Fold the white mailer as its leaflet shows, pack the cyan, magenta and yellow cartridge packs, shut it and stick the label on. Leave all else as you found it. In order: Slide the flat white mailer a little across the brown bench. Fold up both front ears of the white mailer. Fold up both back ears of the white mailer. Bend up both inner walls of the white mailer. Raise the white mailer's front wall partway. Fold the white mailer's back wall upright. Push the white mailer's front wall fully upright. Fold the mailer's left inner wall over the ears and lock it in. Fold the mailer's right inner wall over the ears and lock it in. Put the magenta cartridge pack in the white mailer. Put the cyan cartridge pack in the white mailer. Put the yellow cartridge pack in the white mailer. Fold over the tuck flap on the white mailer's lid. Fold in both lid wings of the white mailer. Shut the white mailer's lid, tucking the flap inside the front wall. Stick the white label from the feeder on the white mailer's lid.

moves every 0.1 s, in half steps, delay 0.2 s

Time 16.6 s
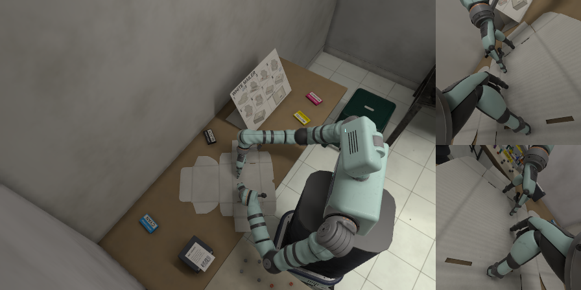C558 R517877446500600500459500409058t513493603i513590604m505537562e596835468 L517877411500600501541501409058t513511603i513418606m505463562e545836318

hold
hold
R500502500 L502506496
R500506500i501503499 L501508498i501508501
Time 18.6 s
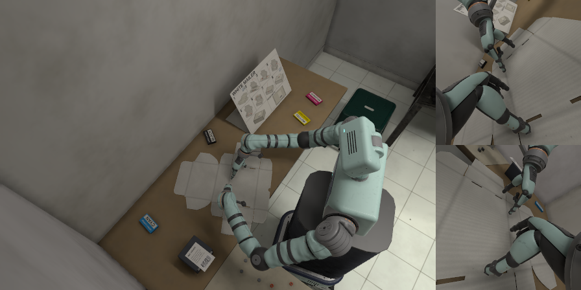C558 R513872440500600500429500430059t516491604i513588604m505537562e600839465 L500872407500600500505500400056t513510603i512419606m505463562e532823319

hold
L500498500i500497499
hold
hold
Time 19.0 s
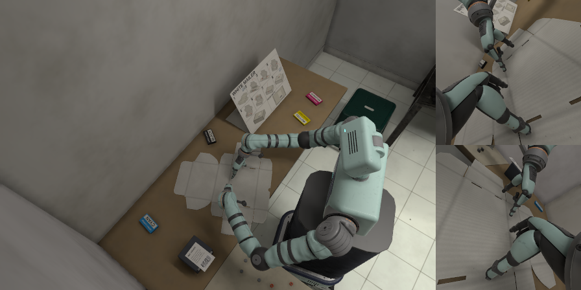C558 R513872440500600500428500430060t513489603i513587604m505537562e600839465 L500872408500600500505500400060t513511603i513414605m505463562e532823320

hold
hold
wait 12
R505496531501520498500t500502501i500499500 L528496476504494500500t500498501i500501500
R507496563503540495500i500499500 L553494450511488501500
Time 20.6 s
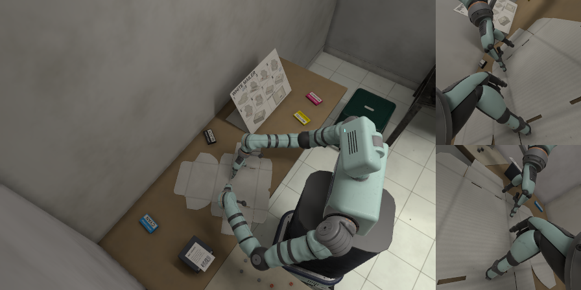C558 R513872440500600500428500430060t513489603i513587604m505537562e600839465 L500872408500600500505500400061t513511603i513412604m505463562e532823320

R510494574503546495500i500501500 L562492441511486501500t500498501
R510492574503548495500i500503499 L562492441510486503500e550522422
R508494575504548493500 L561494445511486501500
R508496575504546493500 L561496445511484501500
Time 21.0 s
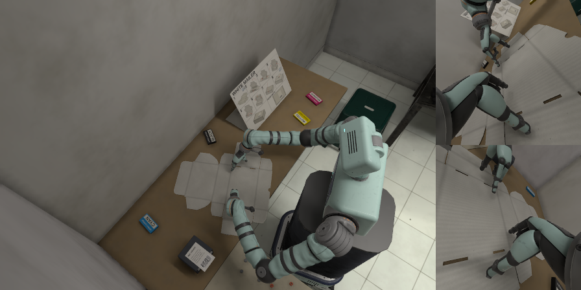C558 R514872454504600501412504454057t513491604i513585605m505537562e604839469 L511871398498600506514507401057t513509604i513416606m505463562e541828302

R508496575503546495500 L561498445511484501500
R508496569503544495500e503500504 L557498448511486501500
R507506548502532496500 L541506462506492501500
R504516524503516499500 L520516481503496499500
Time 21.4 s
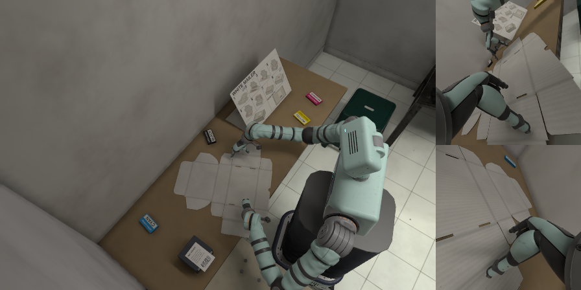C558 R515871470509600500401509488057t513491604i513585605m505537562e606839472 L524871386496599515525515404057t513509604i513417606m505463562e556831286

R503522508503506499500 L506522496
R504520496 L498522504500500500500
R512510488 L489512508
R518502486 L483500512
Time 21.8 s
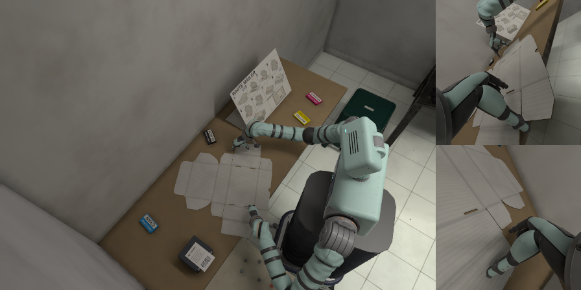C558 R516875475511599500401511500057t513491604i513585605m505537562e607840471 L528875382495598517528517406057t513509604i513417606m505463562e560832285

R518498491 L473498505
R517496497 L466498497
R518498500 L462496495
R518498500 L461498494
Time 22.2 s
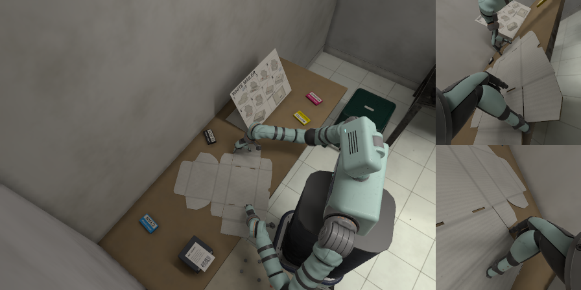C558 R519876473510599500401510499057t513491604i513585605m505537562e610842471 L522876384495598517528517406057t513509604i513417606m505463562e556831286

R518498500i500503499 L463498493
R516498499 L467496495
R511494501 L482494496t498498501
R503488504 L498488495
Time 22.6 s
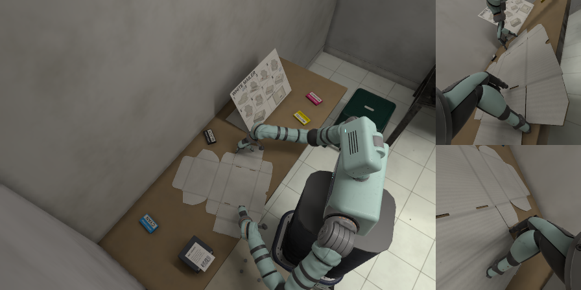C558 R523876473510599500401510499058t513491604i513587605m505537562e614843471 L514876382496599517528517406057t514510604i513417606m505463562e551828287

R500472504i501500500 L504472496
R501460503i500499500 L504462497t500501500e496492494
R502470501 L503472499
L503488499
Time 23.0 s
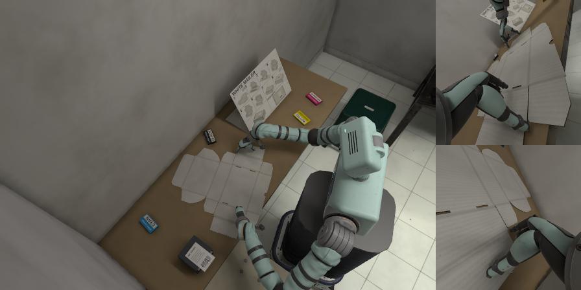C558 R523872474510599500401510499058t513491604i513587604m505537562e613842472 L512872381495598517528517406055t512508604i513417606m505463562e550826286

hold
hold
R519500489498486504500t500505501i500499500 L505500494500502500500t501495501i500501500
R537502478496474507500t500508498i500494495 L509502487497506501500t501492498i500506495
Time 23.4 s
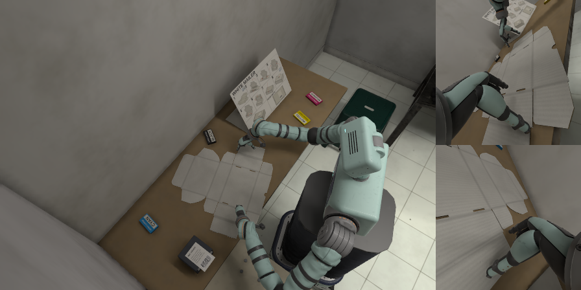C558 R523870474511599500401511499056t513491604i513584606m505537562e613842472 L513870381495598517528517406056t512509604i513417606m505463562e550825285

R544500475497470510500t500512493i500491490 L512502486497506501500t501488493i500509490
R543502476497468510500t500512488i500492489 L512502486498506499500t500488488i500508489
R541504476495468511500t500511488i501492489 L510504485498506499500t499489488i500508489
R540504477496468509500t500511492i501490494 L508504484498506499500t500489492i500510494
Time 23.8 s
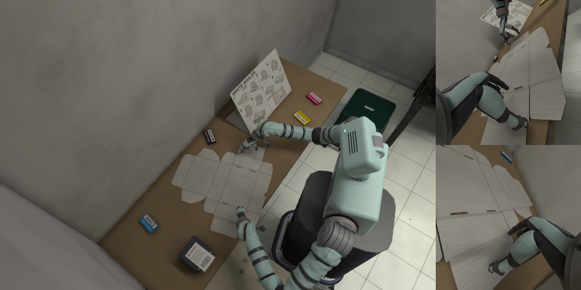C558 R530871470505600500402505481040t513502601i513574600m505537562e623844474 L514871379496599516524516404041t513498601i513426600m505463562e551824283

R540502477496470509500t501510496i501490496 L510504485498506499500t501489496i501510496
R543502476496470509500t501509499i501491499e538504499 L510502485497506501500t501491499i501508499
R543504476496468509500t500504499 L510502485496506500500t501496499i501506499
R543504476496468509500i500496500 L510504485496508498500t500499500
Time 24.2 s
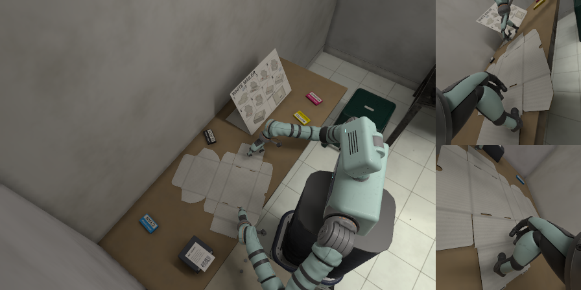C558 R539872464498600498409497458022t514515591i514563592m505537562e632845475 L516872375497599514520515403022t514485591i514437592m505463562e551821280

R541504476496470509500 L510504485498508499500i500502500
R537502478496472507500t500501500 L509502487498506499500t500499500
R524500487496482504500t501500500 L506500492t500500499
R508500497497494501500t501502500i501496499m500500499 Lt500497499i501504499m500500499
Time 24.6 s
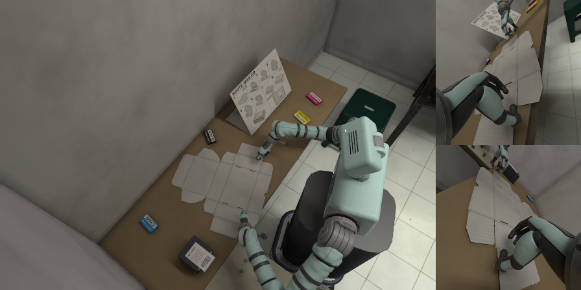C558 R548873459492599494422489438016t513518590i514558592m505537562e640845476 L518873372498599512515513402017t514482591i514442591m505463562e551819279

Ri500500499m500500501 Lt500498500i500501500m500500501
Rt500503499i500498499m500500499 Lt500497500i500503499m500500499
R503500499t500501500i500502500m500500501 L502500501t500499500i499498500m500500501
R501514498 L504514502i500498500
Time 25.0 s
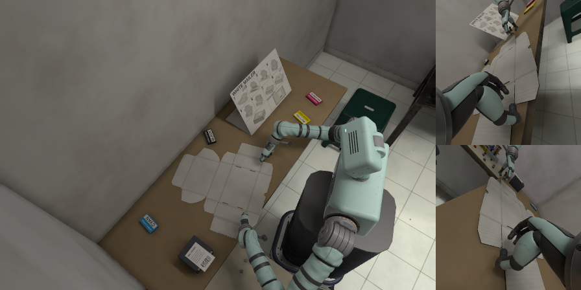C558 R550874458491599492426488434014t514520590i515556591m505537562e640845476 L518874371499599512514512402014t514480590i514444591m505463562e551819278

R499528497i500502501 L505528503
R501524498 L504524502
R502514496e498508486 L502516501
R502510496 L504510502
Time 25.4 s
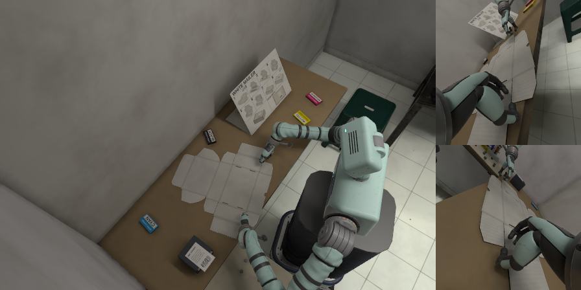C558 R549878458491599492426488434014t514521590i515558591m505537563e641846474 L519878372499599512514512402014t514479590i514442591m505463563e552822280

R501510498 L502508501
L502504501
R502500501 Lt500500501
hold
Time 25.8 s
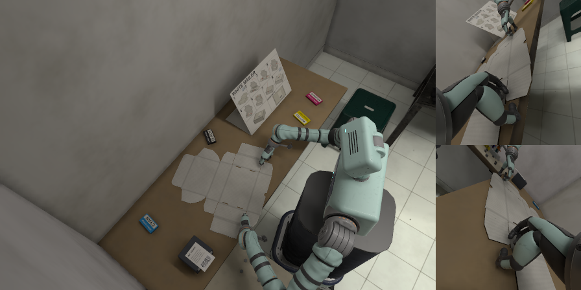C558 R549881457491599492426488434014t514521590i514558592m505537563e641847472 L519881372498599512514512402014t514479590i514442591m505463563e553823280

Rt500500501
hold
R499498493 L504500506i500501501
R497498487 L506498514t501501502
R495498484 L507498517
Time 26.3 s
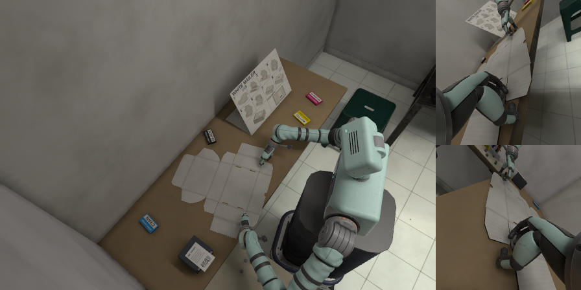C558 R549880457491599492426488434013t514521590i514558592m505537563e640847472 L519881372499599512514512402013t514479590i514442591m505463563e553823281

R495494484 L508496515i499499501
R499480488 L508482511
R500466491 L506466510i500499500
R497458487 L507458512i500500499
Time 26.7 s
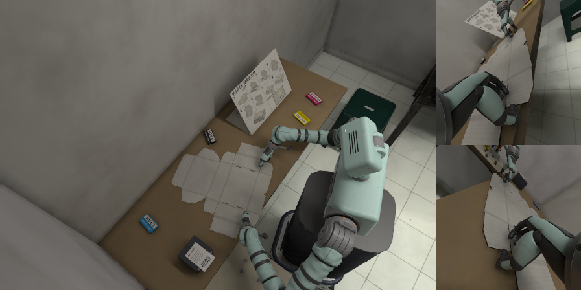C558 R548879454491599492426488434016t513519592i514558592m505537563e640847472 L520879375498599512514512402016t513481593i514442592m505463563e552824282

R495460482 L508460515t502497497
R494460477t503503498e484500501 L511460523t503495497
R489460468t504504498e479502498 L514460531t504494497
R486466460t504504498e476502495 L516466539t504494497
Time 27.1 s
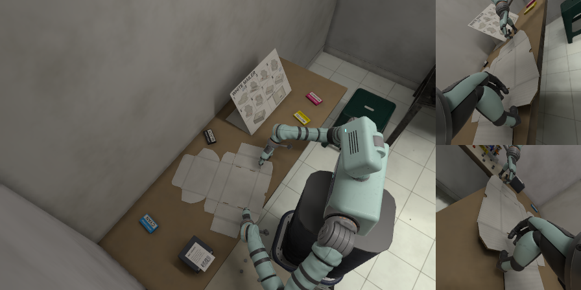C558 R547870452491599492426488434016t512519592i514558592m505537563e637846474 L521871378498599512514512402017t512483592i514442591m505463563e549821282

R485474457t504504498e474504489 L518474545t504494498
R485484454t504504499e475506483 L519484547t504494498
R484492452e477508480 L519490547
R486496455t503501502e478508478 L518496545
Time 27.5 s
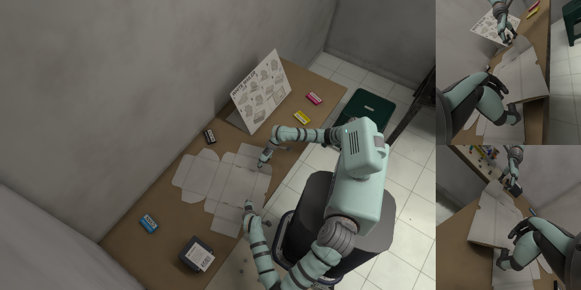C558 R544864443491599492426488434012t514523588i514558592m505537563e632846473 L524864386499599512514512402012t515477587i514442591m505463563e546823288

R488502461t501499503e483510476 L516502539t500500502
R489512463 L515512534t499502502
R490522466t500497503 L514522531t499503504
R492532471t499496503 L514530527t498504504
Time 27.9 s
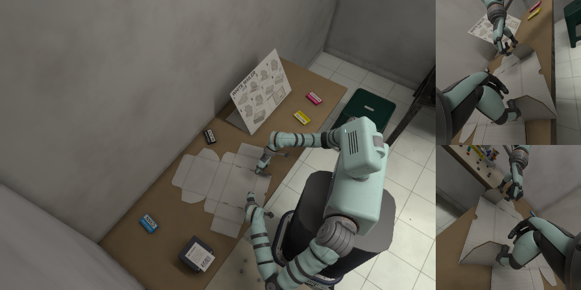C558 R541865434491599492426488434010t517525589i514558592m505537563e628848468 L527865395499599512514512402010t517475588i514442591m505463563e545828296

R495534479t499497502 L510534521
R498534486t498497501 L507534512t499503501
R500532491 L505532507t499502501
R502528496 L503528504t499502500
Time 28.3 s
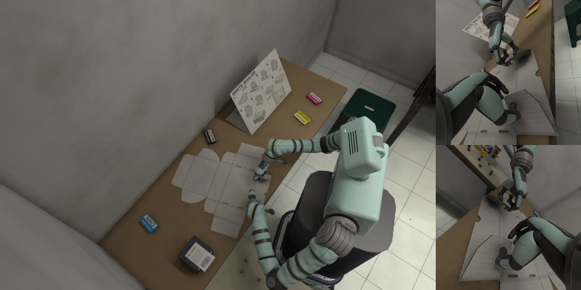C558 R539873429491599492426488434014t515521591i514558592m505537563e628850463 L529873400499599512514512402013t515479591i514442591m505463563e547833301

R502524501 L501524498
R503514504t499500500i500498499
L502504496
Rt499500500 Lt499500500
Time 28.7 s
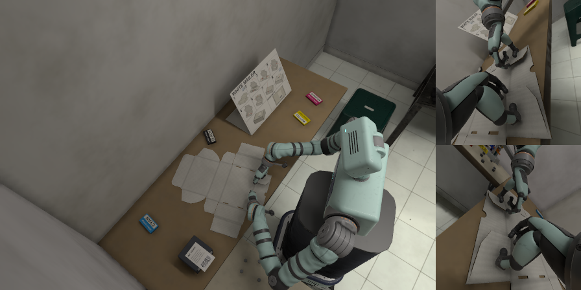C558 R539878429491599492426488434015t515521591i514561593m505537563e629851461 L529878401499599512514512402015t514479591i514440592m505463563e549834301

Rt500503499i500495498m500500499 L501500498t500497499i501504498m500500499
Rt500507498i501492497m500500497 Lt500494498i501507497m500500497
Rt501510496i502488495 Lt501492497i502510496
Rt501509497m500500497 Lt501492497i502510496m500500497
Rt501505499i501493498m500500497 Lt501496499i501506498m500500497
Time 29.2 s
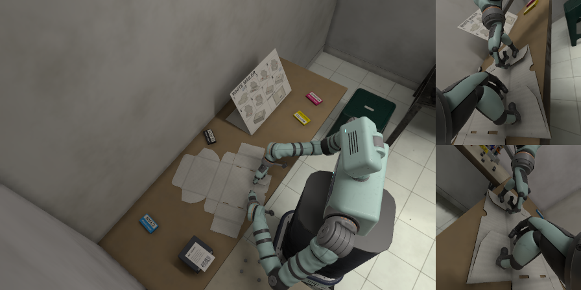C558 R539878429491599492426488434010t514525589i514558591m505537561e629851461 L529878401499599512514512402011t514476589i514442591m505463561e549835302

R503496499t500498501i500500501 Lt500501501i500501501
R501492498t499493503i499505503m500500497e496500494 L503492499t499506502i499496502m500500497
R502472501e493498501 L502472496i499496502
R504450506t499491503i499506502m500500505e488494514 L499450493t499508503i499495502m500500505
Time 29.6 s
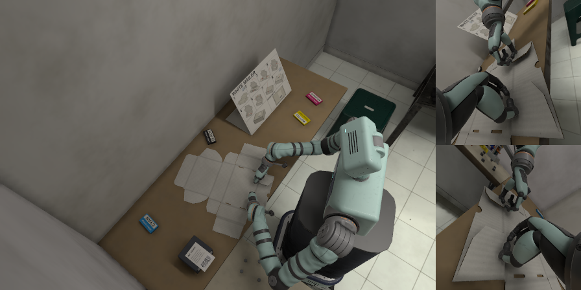C558 R539878429491599492426488434001t515530588i515551589m505537558e629851461 L529878400499599512514512402003t515471588i515448589m505463558e549834301

R505436512t499492502m500500505e485490526 L496434489t500507502m500500505
R506428519m500500505e481484533 L492428485m500500505e479472483
R498434532502498501500t500499500e479480539 L478434478499500502500t500501500i500499500
R485444548e473476540 L457444474501500503500t500499500
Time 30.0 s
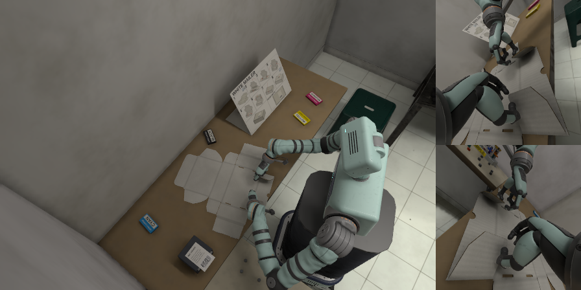C558 R540867431491599492426488434014t514520591i514557592m505536561e627849466 L528867398498599512514512402014t514480591i514443591m505463561e545829298

R467464566503500504500t501502499 L432466471500500504500
R450484583504500506500 L410484469499500506500
R445492589504500506500 L400490468501500507500
R445494589505502507500 L401494471500500509500
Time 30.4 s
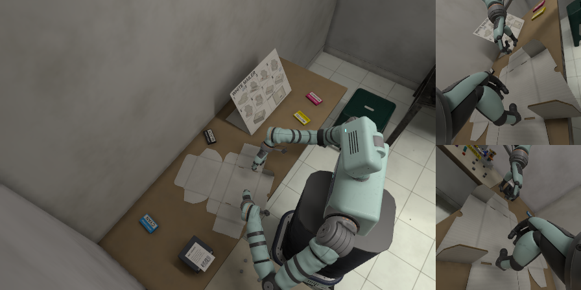C558 R534858443489599494427487433014t514520591i514558592m505536562e620843475 L516858392496599512514512402014t514480591i514442591m505463562e539821294

R443514575505502507500e458484504 L409516482500498509500
R439538561504500504500e453490488 L414538493501498507500
R436554553504500504500 L416552503502500505500
R431560549504502506500 L417560506499500506500
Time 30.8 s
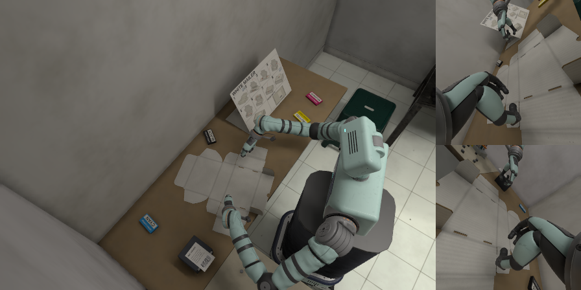C558 R521860461485599496427486433014t515521590i514558592m505536562e611838477 L494860387490599512513514402014t514480591i514442591m505463562e536818297

R431562549504502504500 L418562509499500506500
R438558545504500504500 L425558508499500506500
R463534524504500504500 L457534506
R491510505 L490510502
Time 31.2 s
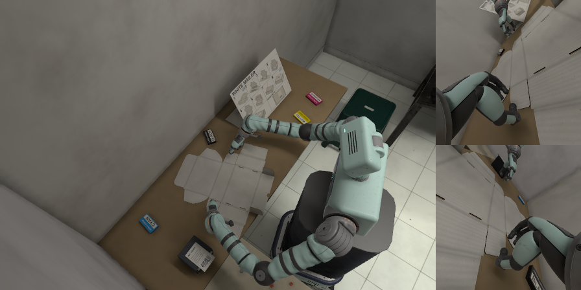C558 R505873473482598498427485433014t515521590i514558592m505536562e597832474 L475873388488598513512515402014t514480591i514442591m505463562e533822312

hold
hold
hold
hold
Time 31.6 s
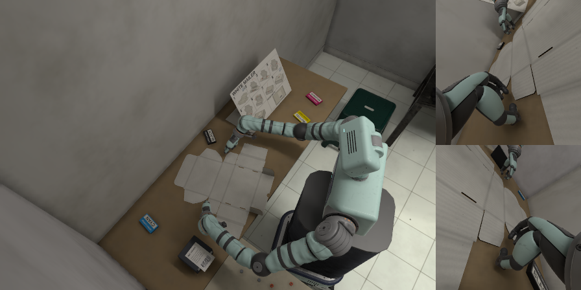C558 R502876475481598499428485433014t515521590i514558592m505536562e595831473 L471876388486598513512514402014t514480591i514442591m505463562e533822314

R500500500 L501498503
L501498503
hold
L504496500
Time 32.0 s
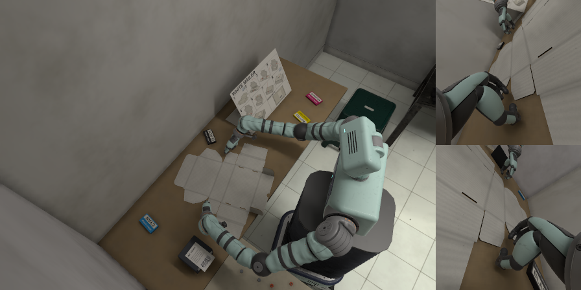C558 R502877475481598499428486433014t515521590i514558592m505536562e595831473 L471877389486598512512514402014t514480591i514442591m505463562e532822314

hold
hold
R513508497 L511506501
R521516495500502500500 L519516503
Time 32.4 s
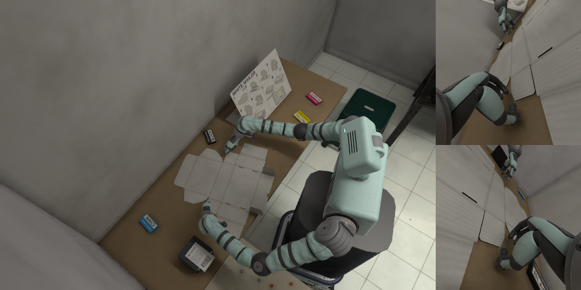C558 R502877475481598499428486433014t515521590i514558592m505536562e595831473 L471877389486598512512514402014t514480591i514442591m505463562e533822314

R520514492 L521516503
R514510489 L517510506
R506504487 L513502511
R499500488 L509500513t501500500
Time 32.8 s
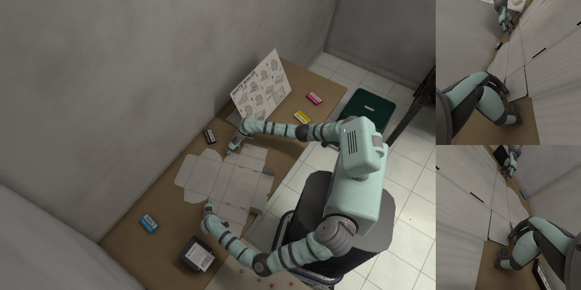C558 R505880473481598500427486433014t515521590i514558592m505536562e599835472 L474880390486598512513514402014t514479591i514442591m505463562e534825314

R496492489 L505494512
R496484489t500500501 L505484509
R496472489 L505470512
R497460487 L507460512t502498499
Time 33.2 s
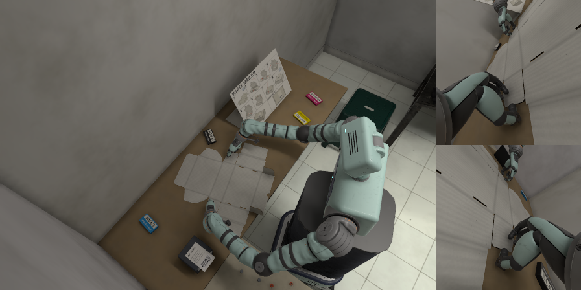C558 R505880471481598500427486433015t514519591i514558592m505536562e599835472 L475880392486598512512514402015t513480591i514442591m505463562e534824314

R497456483t502504498 L510458516t503496498
R494458475 L513460524
R489462468t504505497 L515462532t504495497
R487466463t505506497 L516466539t505494497
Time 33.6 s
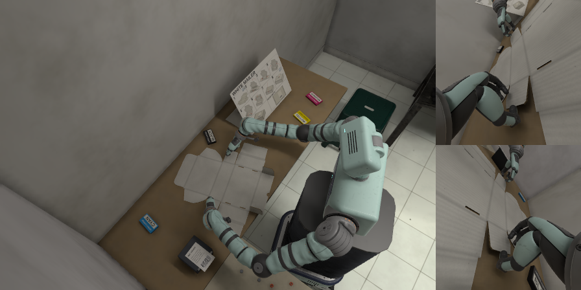C558 R504872469481598500427486433016t511518592i514558592m505536562e599834473 L476872394486598512512514402017t512482592i514442591m505463562e532821313

R484474456t506506497 L518476545
R483484454 L519484547t506495499
R485492454t506503501 L519492547t505497501
R484498456 L518498545
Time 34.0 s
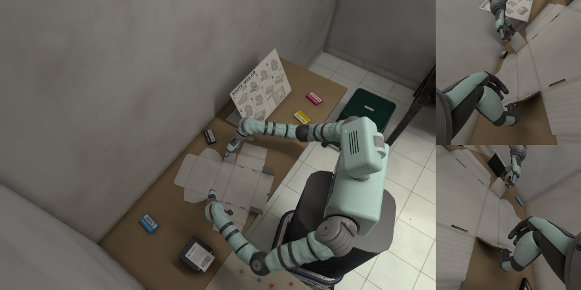C558 R501865461481598500427486433012t513523587i514558592m505536562e596833471 L479865402486598512512514402012t513477587i514442591m505463562e530819317

R487504458t503498503 L518504540t503502504
R489512463t502496504 L517510533t502504504
R492520467t500495504 L514518529502500501500t501505504
R492526471t499496503 L512524526t499504502
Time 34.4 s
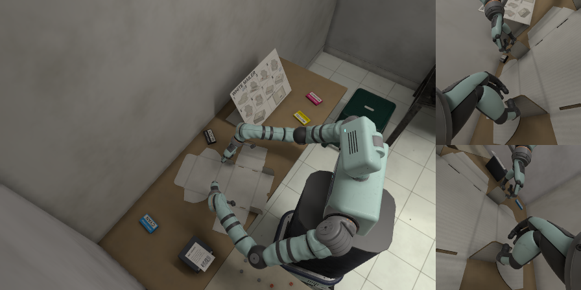C558 R498865452481598500427486433009t517525588i514558592m505536562e593834467 L483865411486598512512514402009t517475589i514442591m505463562e530820323

R494530477 L512530521t498503501
R496532485t498497501e492496494 L509534518
R498532490e495496497 L506534510t498502500
R500530496t498499500 L504530504t498501500
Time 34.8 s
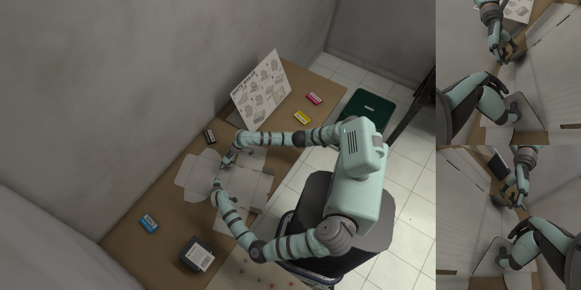C558 R496872446481598500427486433013t516521591i514558592m505536562e592834464 L485872416486598513512514402014t516479591i514442591m505463562e532823328

R502522496 L502522501
R502516501 L499516497
Rt499499502
R501504503i500496498 L499504497t499502503
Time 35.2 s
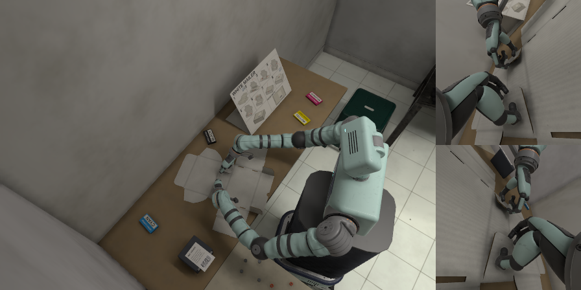C558 R495877445481598500427486433014t514521589i514560593m505536562e591834462 L485877418486598513512514402014t515478589i514441593m505463562e533825330

Ri500495497 Li500503498
Rt499497504 Lt499503503i500504497
hold
Rt500497504i501494496 Lt499504504i500505497
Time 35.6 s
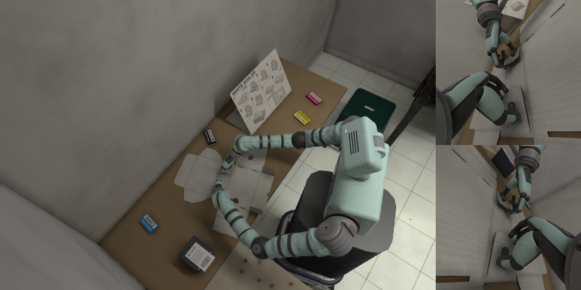C558 R496878445482598500427486433014t514522589i514561593m505536562e591834462 L485878417486598512512514402014t514478589i514440593m505463562e533825331

R500502504t500496504i501493496
R500500504i501493495 L497502496i500506497
R500496504i501492495 L497496496t499505505
R500486504 L497486496i501507496
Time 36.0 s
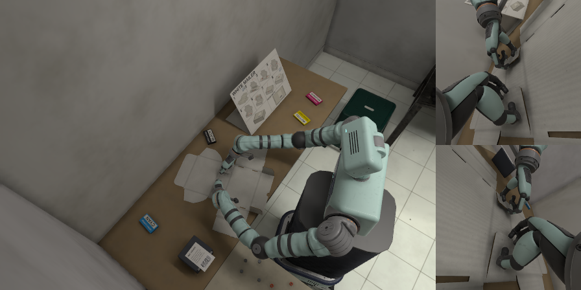C558 R496878445482598500427487433014t514522589i514561593m505536562e591834462 L485878418486598512512514402014t514478589i514440593m505463562e533825331

R503466508t500496505i501492495 L496468494t499505505
R505448512i501492495 L495448488
R508432515t500498502 L495430482
R514424520t500500499i500500501 L499422475t500499499i499500500
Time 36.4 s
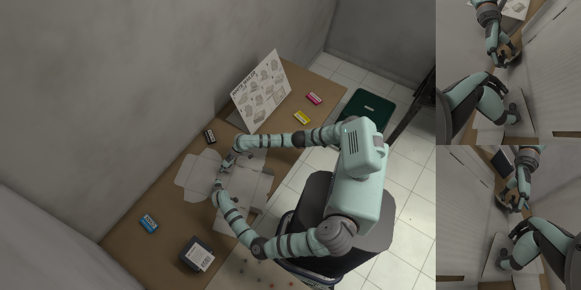C558 R495873446482598500427486433014t514519592i515556589m505536562e592834465 L485873417486598512512514402015t514481593i515444590m505463562e531823328

R539438526498498499500t500503497i499504503 L510438456501504498500t501497497i499497502
R562458533497494496500i499505503 L523458435500506496500i499496502
R579476539496492494500i499504502 L534476418499508493500
R591490545495490493500 L540492406498510490500t500499499
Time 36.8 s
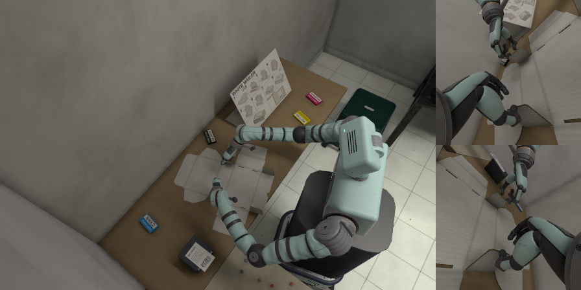C558 R501860451482598499428486433014t514519592i515555590m505536562e597833473 L485860409487598513511514402014t514481592i515444590m505463562e529818316

R597508548495490493500i500501501 L541510402498510490500
R596524550495490493500e573514529 L540524401499510493500i500500501
R595536551495488493500e574512521 L538534400499512493500
R593542550496488494500e573508520 L536542400497512492500
